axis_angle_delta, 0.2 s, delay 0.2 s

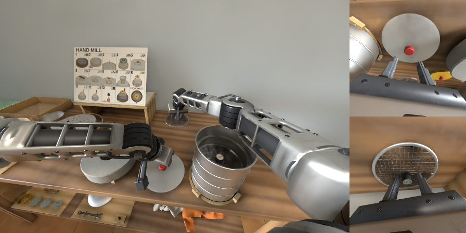R 693 -304 23, 42 -12 -90, 27 96 0, 46. L 390 -103 78, 31 -32 -90, 72 70 0, 52. Base. Camera 121 -36 453, 76 -34 -56, -40 -91 0

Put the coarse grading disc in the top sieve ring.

right position: 0.0 0.0 -0.2; gripper: 0.0
left rotation: -0.55 0.73 0.40 0.2
base: 0.0 0.0 0.0
